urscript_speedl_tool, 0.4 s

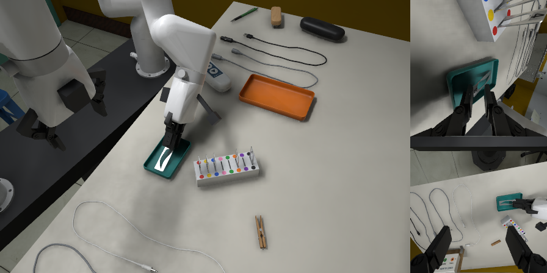R -244 435 365, 0 100 0, 59 0 80, 89. L -108 647 494, -31 71 -63, -31 -71 -64, 20. Camera 690, -3 79 61, 100 4 0

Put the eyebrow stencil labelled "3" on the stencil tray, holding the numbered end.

speedl(in_tool([0.000, 0.000, 0.000, 0.00, 0.00, 0.00]), a=5) # right
rq_move(0) # right
speedl(in_tool([0.000, -0.003, -0.059, 0.26, 0.02, 0.00]), a=5) # left
rq_move(198) # left
